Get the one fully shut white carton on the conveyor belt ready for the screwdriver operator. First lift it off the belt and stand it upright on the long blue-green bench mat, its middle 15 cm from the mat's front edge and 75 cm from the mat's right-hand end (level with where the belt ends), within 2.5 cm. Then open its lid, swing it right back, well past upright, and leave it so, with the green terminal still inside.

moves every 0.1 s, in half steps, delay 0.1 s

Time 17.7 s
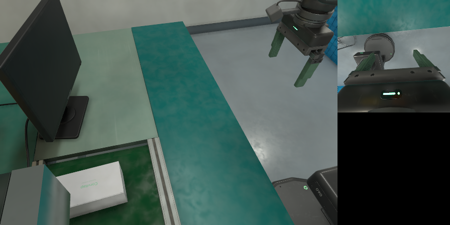C550 R578592365500600500477500597110e654519313

hold
R488504492
R469510485500500503500
R444518475498498507500
R425526466497498508500
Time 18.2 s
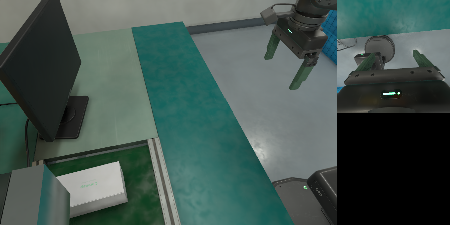C550 R574593364499600500477500597110e652519314

R411530460498500510500
R404532456497500511500
R403532454497498511500
R403532454497498511500
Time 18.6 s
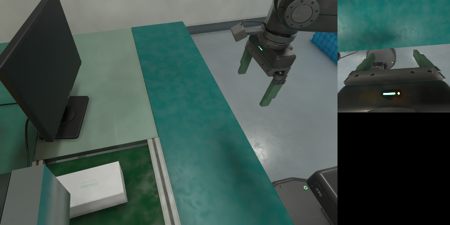C550 R555600355492600498476500597110e642520316

R404532456497498511500
R404532456497498511500
R402532457497500511500
R402532457498500513500
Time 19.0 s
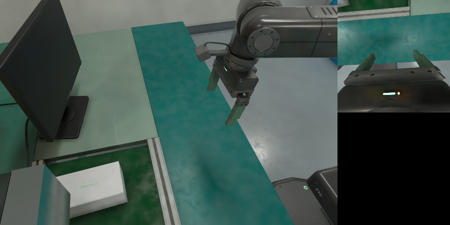C550 R534607346485599496474500597110e628524317

R402532457497498514500
R404532456495498513500
R404530456497498511500
R404530456497498511500
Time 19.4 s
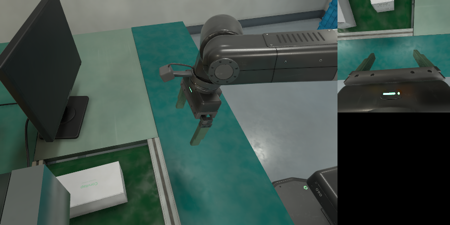C550 R513614337478597493474501596110e613529316

R402530457498500513500
R402530457498500513500
R402530457497498511500
R404530456495498513500
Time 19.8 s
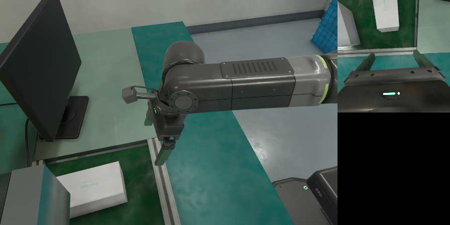C550 R489622326470595491473500596110e594540313

R404532459498498513500
R407534459497498511500
R409542462498500510500
R415546465498500507500
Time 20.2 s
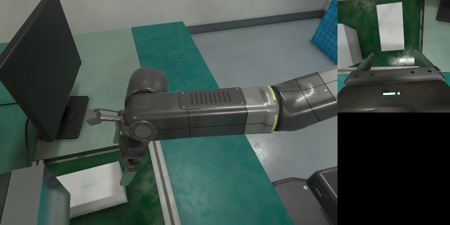C550 R471629319464593489472500596110e583550310

R432542471500500506500
R451534483
R471522489
R486512494
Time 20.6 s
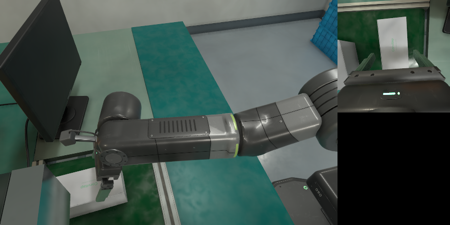C550 R458638313462592489472500596110e572563307

hold
hold
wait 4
R503496500
hold
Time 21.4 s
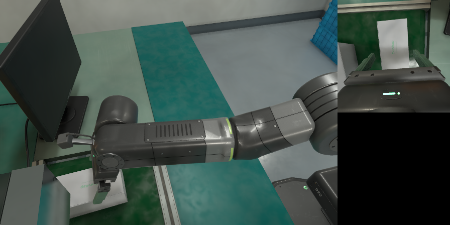C550 R457639313461591489472500596110e570566307

hold
hold
R490516495499500501500
R478534494
R471554492
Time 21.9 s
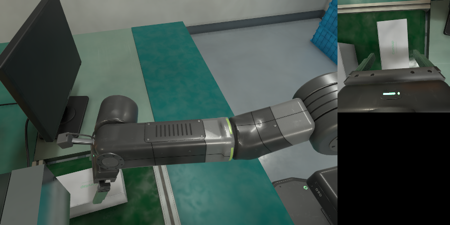C550 R456639313461591489472500596110e569567307

R472560491
R478556491
R483542494500500500479
R490524498
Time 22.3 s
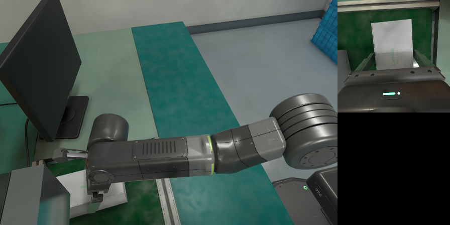C550 R450652311461591488472500596110e563577306

R497510500
R500500500
hold
hold
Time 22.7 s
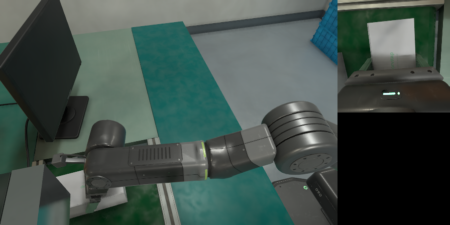C550 R448655311461591488472500596094e561581306

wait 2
R511482503
R525464509
R543440520
R558432530
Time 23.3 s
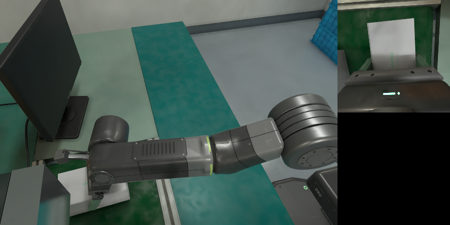C550 R452651312461591488472500596094e563577306

R575442545500502500500
R584462555
R590480561
R590492564500502500500
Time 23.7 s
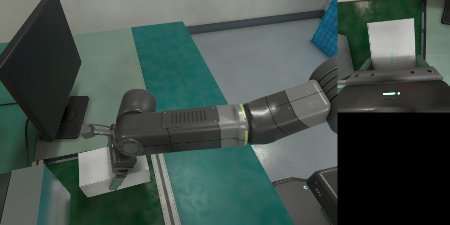C550 R467641322460591488473500596094e575559311

R590498567
R590498567
R590498567501502499500
R591498565
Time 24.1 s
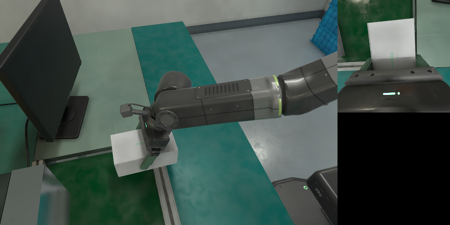C550 R486641336460591489474500596094e588546318

R591498565
R590496567499502499500
R590496567
R588498565501502499500
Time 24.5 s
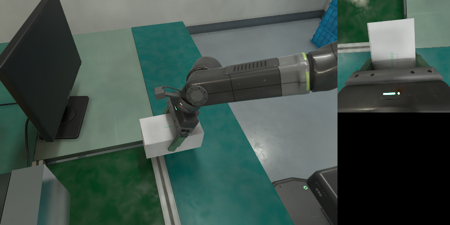C550 R507641353460591489475501597094e601537325

R590502564501502499500
R586510562
R572528553500502500500
R557544540
